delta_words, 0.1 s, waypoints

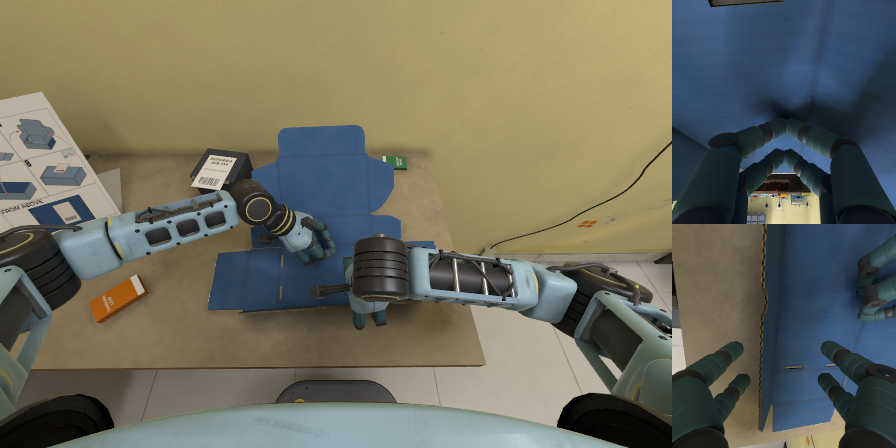R 49 528 194, -2 97 22, -16 -22 96, 74, tips 19 -47 130, 19 43 129, -19 44 129, -19 -44 129. L -26 576 317, 56 83 1, 0 -1 100, 0, tips 18 7 128, 19 -4 127, -19 -6 130, -19 5 129. Base. Head 0 56. Camera 601, 0 83 56, 100 0 0

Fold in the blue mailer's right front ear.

R right 12 up 12 near 1 tipnear 4 ccw 7 tipright 1 open 3t500499501i500504502m500504502r500497502 L right 1 down 9 near 2 tipnear 1t501493498i500509496m500513493r500487493 B500500500
